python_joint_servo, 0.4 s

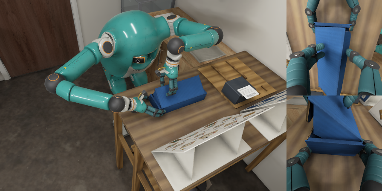R joints 66 88 -35 115 139 -47 21, 475 -139 884, 7 88 -47, 100 -3 9, 103, tips 0 -60 146, 12 61 147, -12 59 147. L joints 136 35 -70 90 103 -94 81, 468 -79 963, 9 -10 -99, -99 10 -10, 51, tips 0 37 146, 12 -31 146, -12 -31 147. Torso joints 329. Base. Camera 992 -602 1716, -54 40 -74, 53 84 7
right.servo_j([1.153, 1.536, -0.616, 2.009, 2.434, -0.816, 0.370])
right.gripper.move(0.103)
right.move_thumb(0.000, -0.060, 0.146)
right.move_index(0.012, 0.061, 0.147)
right.move_middle(-0.012, 0.059, 0.147)
left.servo_j([2.375, 0.617, -1.217, 1.570, 1.795, -1.638, 1.406])
left.gripper.move(0.051)
left.move_thumb(0.000, 0.037, 0.146)
left.move_index(0.012, -0.031, 0.146)
left.move_middle(-0.012, -0.031, 0.147)
torso.move(0.329)
base.move(0.000, 0.000, 0.000)

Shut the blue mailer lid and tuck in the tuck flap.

right.servo_j([1.153, 1.536, -0.616, 2.011, 2.435, -0.819, 0.369])
right.gripper.move(0.088)
right.move_thumb(0.000, -0.043, 0.147)
right.move_index(0.012, 0.043, 0.148)
right.move_middle(-0.012, 0.044, 0.148)
left.servo_j([2.337, 0.612, -1.235, 1.585, 1.757, -1.607, 1.408])
left.gripper.move(0.037)
left.move_thumb(0.000, 0.028, 0.145)
